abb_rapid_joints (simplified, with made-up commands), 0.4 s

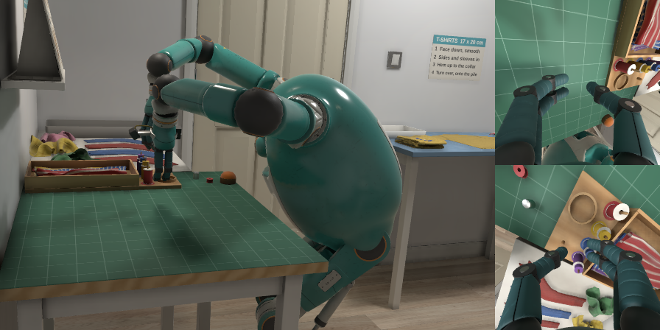R joints 142 47 -96 99 114 -78 23, 476 -13 111, 0 0 -100, 59 81 0, 29, tips 0 -24 146, 12 22 146, -12 23 147. L joints 69 100 -29 128 -69 69 -20, 427 237 91, 14 -38 -91, 30 -86 40, 26, tips 0 22 145, 12 -21 146, -12 -21 146. Torso joints 349. Base. Camera 207 1540 412, 0 -98 -22, -100 -1 6
T_ROB_R: MoveAbsJ [142.1,47.0,-96.0,98.7,114.4,-78.0,22.5], v10, fine, tool0;
T_ROB_R: g_MoveTo 28.9;
T_ROB_R: Set_thumb [0.0,-23.7,145.6];
T_ROB_R: Set_index [11.5,22.0,146.4];
T_ROB_R: Set_middle [-11.5,22.6,147.0];
T_ROB_L: MoveAbsJ [69.1,100.1,-28.6,127.8,-69.3,68.7,-20.4], v10, fine, tool0;
T_ROB_L: g_MoveTo 26.3;
T_ROB_L: Set_thumb [0.0,22.3,145.4];
T_ROB_L: Set_index [11.5,-21.3,146.5];
T_ROB_L: Set_middle [-11.5,-21.0,146.4];
Set_torso [349.5];
Set_base [0.0,0.0,0.0];

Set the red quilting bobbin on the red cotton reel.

T_ROB_R: MoveAbsJ [143.9,49.3,-95.4,109.6,114.2,-75.8,25.3], v150, fine, tool0;
T_ROB_R: g_MoveTo 29.0;
T_ROB_R: Set_thumb [0.0,-23.8,145.6];
T_ROB_R: Set_index [11.5,22.1,146.3];
T_ROB_R: Set_middle [-11.5,22.7,146.9];
T_ROB_L: MoveAbsJ [69.1,100.1,-28.6,127.8,-69.3,68.8,-20.4], v10, fine, tool0;
T_ROB_L: g_MoveTo 26.5;
T_ROB_L: Set_thumb [0.0,22.4,145.4];
T_ROB_L: Set_index [11.5,-21.4,146.4];
T_ROB_L: Set_middle [-11.5,-20.2,146.3];
Set_base [-0.1,0.1,0.0];
